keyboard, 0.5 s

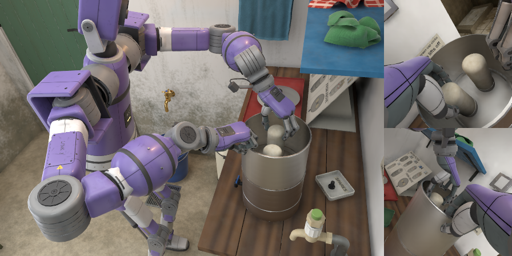R 73 626 601, 39 91 16, 84 -42 33, 2, tips 15 37 125, 24 56 125, 6 54 126, -10 40 66. L 173 645 681, 0 100 1, -74 -1 68, 46, tips 16 -18 124, 23 -78 125, 6 -78 125, -10 -41 65. Base. Camera 921, -8 66 75, 99 12 0

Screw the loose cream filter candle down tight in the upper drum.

R> x2 thumb 2 22 -7 index -2 -7 -4 middle -1 -10 -5 ring 0 0 -2 L> e32 x14 thumb -1 14 3 index 0 -6 1 middle 0 -6 2 ring 0 0 -4
